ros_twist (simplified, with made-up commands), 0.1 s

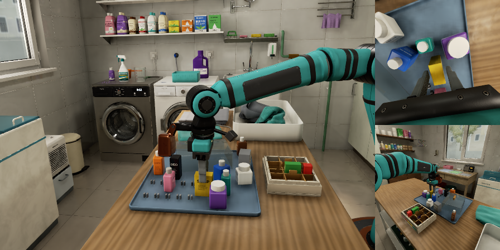R 736 367 892, 0 0 -100, -10 100 0, 42. Base. Camera 541 1150 1293, 28 -91 -29, -96 -29 -3

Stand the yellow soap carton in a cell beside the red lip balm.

twist: {linear: {x: 0.000, y: 0.000, z: 0.000}, angular: {x: 0.00, y: 0.00, z: 0.00}}
gripper: {position: 0.042}
cmd_vel: {linear: {x: 0.000, y: 0.000}, angular: {z: 0.00}}
